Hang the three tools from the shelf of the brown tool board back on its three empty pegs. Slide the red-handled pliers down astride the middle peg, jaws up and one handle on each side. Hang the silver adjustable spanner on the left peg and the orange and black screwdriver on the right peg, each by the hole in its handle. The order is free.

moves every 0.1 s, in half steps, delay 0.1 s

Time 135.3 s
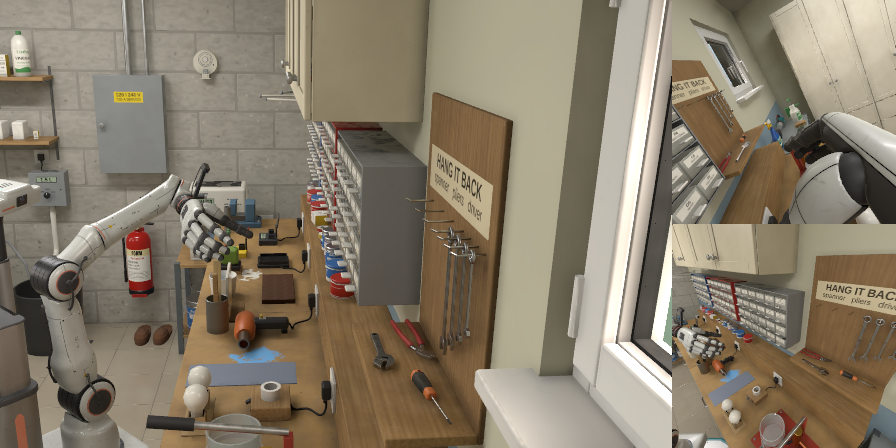C515 R432624671587544478481488403136t521485675i530648677m506649678r482650673l460647646e324643641

hold
R500498500
R500492500e500492500
R500484500e500482500
R501476498e500474500
R501470498e500470500
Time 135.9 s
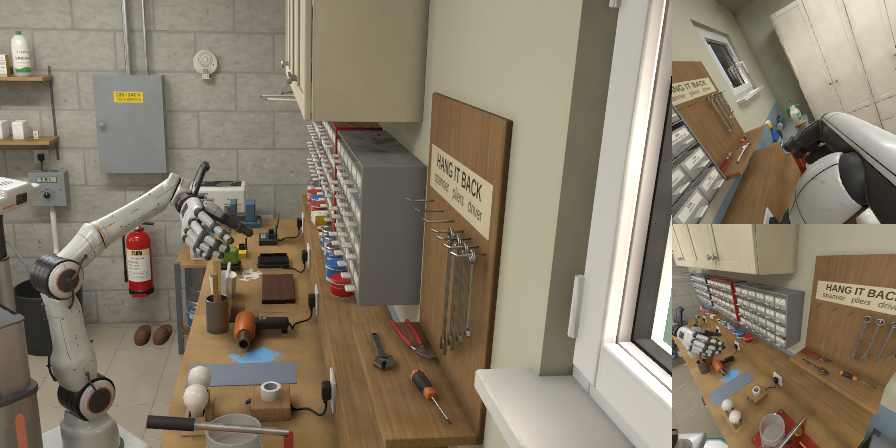C515 R432622671587544478481488403136t521485675i530648677m506649678r482650673l460647646e324642641

R500462500e500464500
R500456500e502460501
R500450500e501458503
R499448497e501458503
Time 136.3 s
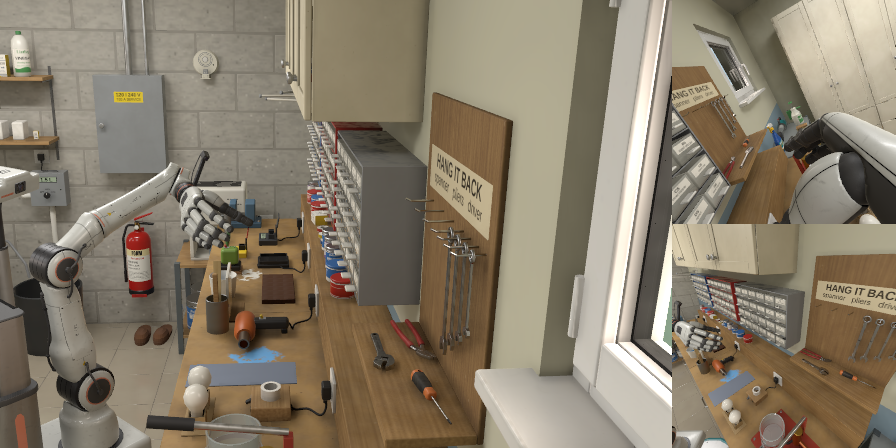C515 R432614671587544478481488403136t521485675i530648677m506649678r482650673l460647646e324634641

R500456500e500460500
R500460500e500460500
R500462500e500460500
R501460498e500460500
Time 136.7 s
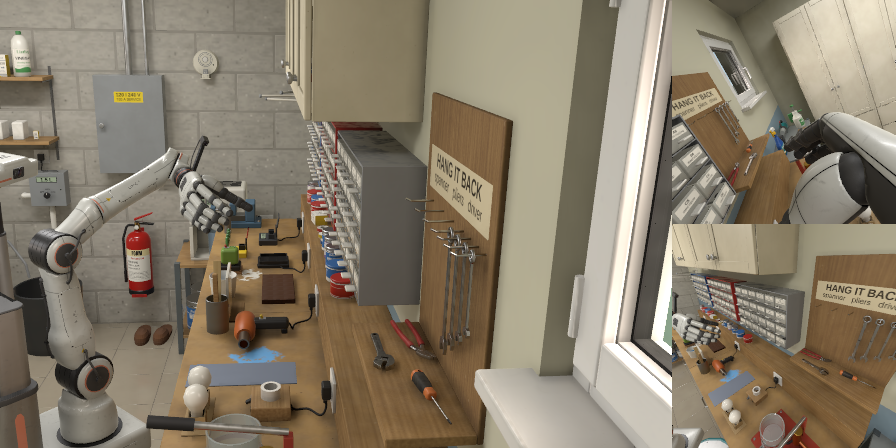C515 R432603671587544478481488403136t521485675i530648677m506649678r482650673l460647646e324625641

R501460498e498460499
R500460500e500460500
R500460500e500460500
R500462500e498460499
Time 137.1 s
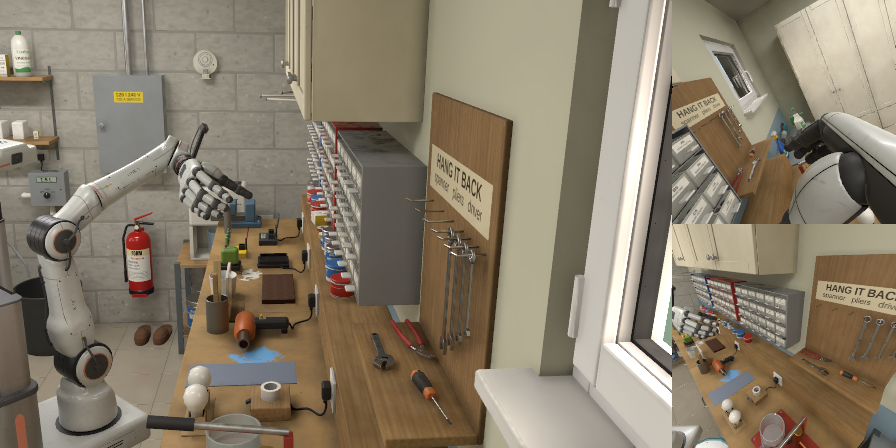C515 R432594671587544478481488403136t521485675i530648677m506649678r482650673l460647646e324616641

R501460498e500460500
R500458500e500460500
R500460500e500460500
R500462500e498460499
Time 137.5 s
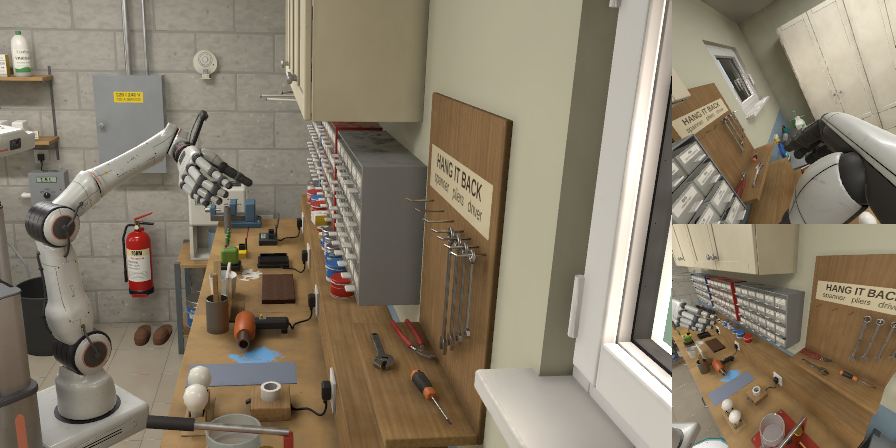C515 R432586671587544478481488403136t521485675i530648677m506649678r482650673l460647646e324607642

R501460498e500460500
R501458498e500460500
R500462500e498460499
R500460500e500460500
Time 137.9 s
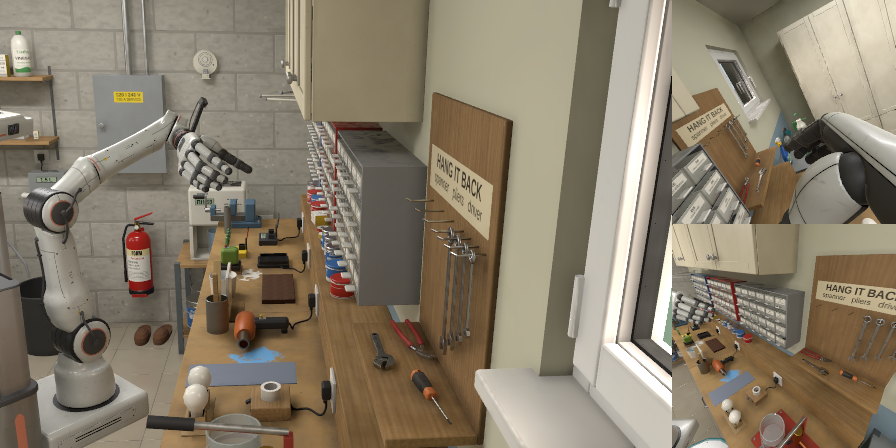C515 R432577671587544478481488403136t521485675i530648677m506649678r482650673l460647646e324598641

R498460499e500460500
R499460497e500460500
R501458498e500460500
R500458500e500460500
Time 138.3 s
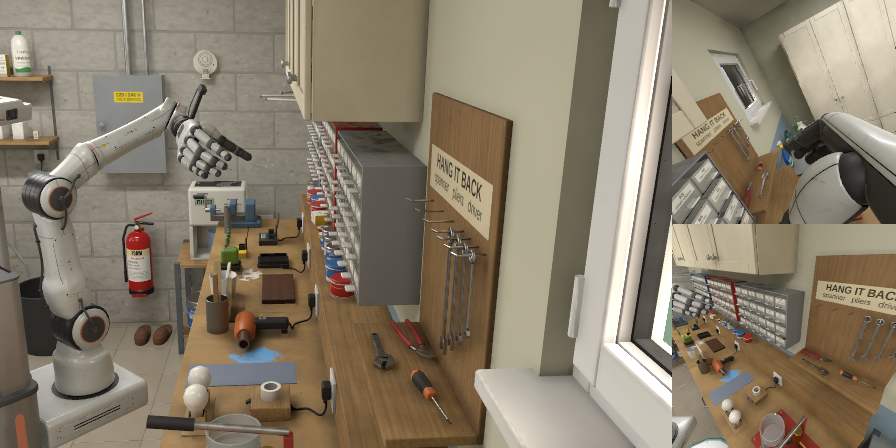C515 R432568671587544478481488403136t521485675i530648677m506649678r482650673l460647646e324589641

R500462500e500460500
R500462500e500460500
R501458498e500460500
R501458498e500460500
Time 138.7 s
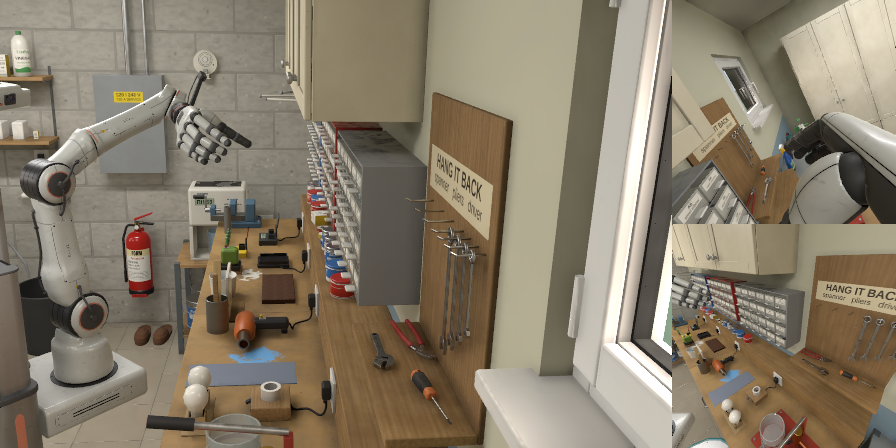C515 R432559671587544478481488403136t521485675i530648677m506649678r482650673l460647646e324580641

R500462500e500460500
R500460500e500460500
R500460500e498460499
R501466498e497460496
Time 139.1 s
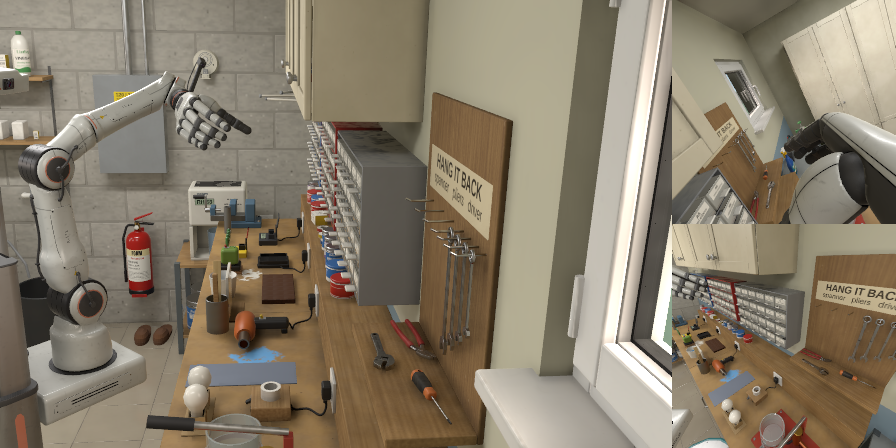C515 R432550671587544478481488403136t521485675i530648677m506649678r482650673l460647646e324571641

R501476498e496464495
R500482500e497476496
R500488500e500488500
hold
